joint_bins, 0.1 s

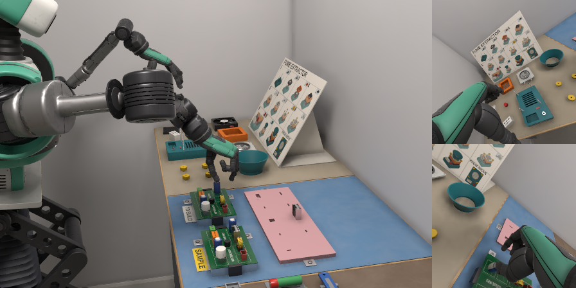R joints 108 33 -117 106 -127 66 -83, 538 -80 66, 0 1 -100, 99 -17 0, 13, tips 14 27 124, 15 67 126, 6 43 74, -10 40 66, -21 39 59. L joints 34 56 1 121 56 -98 25, 475 333 234, 0 0 -100, -100 0 0, 96, tips 15 12 123, 21 -106 124, 4 -106 125, -13 -107 122, -28 -104 102. Torso joints 235. Base. Camera 141 -1266 622, 28 89 -35, 95 -32 -4

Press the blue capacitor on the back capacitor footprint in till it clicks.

128 128 128 128 128 128 128 36 128 128 128 128 128 128 128 128 128 128 128 128 128 128 128 128 128 128 128 128 128 128 255 128 128 128 128 128 128 128 128 128 128 128 128 128 128 128 128 128 128 128
